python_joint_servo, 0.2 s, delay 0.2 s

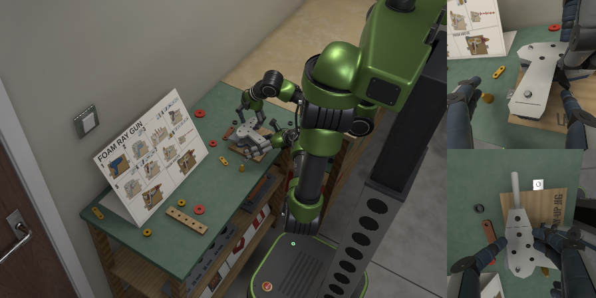R joints -19 -8 120 -11 -74 -161, 444 -109 89, -2 3 -100, -100 -1 2, 40, tips 0 -32 145, 12 25 147, -12 26 146. L joints -65 -16 109 -34 -51 146, 378 -40 59, 78 26 -57, 11 -95 -28, 126, tips 0 74 146, 12 -73 146, -12 -73 146. Torso joints 708. Base. Camera -116 1025 1281, 35 -59 -73, -84 -54 3
right.servo_j([-0.340, -0.146, 2.092, -0.191, -1.295, -2.815])
right.gripper.move(0.040)
right.move_thumb(0.000, -0.032, 0.145)
right.move_index(0.012, 0.025, 0.147)
right.move_middle(-0.012, 0.026, 0.146)
left.servo_j([-1.139, -0.281, 1.896, -0.586, -0.891, 2.547])
left.gripper.move(0.126)
left.move_thumb(0.000, 0.074, 0.146)
left.move_index(0.012, -0.073, 0.146)
left.move_middle(-0.012, -0.073, 0.146)
torso.move(0.708)
base.move(0.000, 0.000, 0.000)

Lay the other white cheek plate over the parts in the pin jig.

right.servo_j([-0.340, -0.151, 2.083, -0.191, -1.282, -2.812])
right.gripper.move(0.025)
right.move_thumb(0.000, -0.015, 0.141)
right.move_index(0.012, 0.012, 0.143)
right.move_middle(-0.012, 0.014, 0.143)
